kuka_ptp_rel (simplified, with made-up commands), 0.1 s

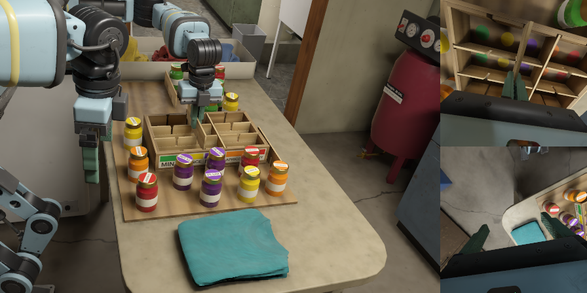R joints 16 123 31 124 123 -83 45, 379 -324 1040, 0 0 -100, 0 100 0, 110. L joints 121 24 -93 87 91 -86 -11, 555 96 865, 0 -2 -100, 96 27 0, 3. Torso joints 358. Base. Camera 505 -909 1470, 10 83 -55, 99 -3 13

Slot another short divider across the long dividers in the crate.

R: PTP_REL {A1 0.05, A2 -0.02, A3 0.00, A4 0.04, A5 0.01, A6 -0.02, A7 0.03}
L: PTP_REL {A1 -0.54, A2 -0.01, A3 -0.20, A4 -0.04, A5 -0.48, A6 0.45, A7 0.01}
L: GRIP(0.4)
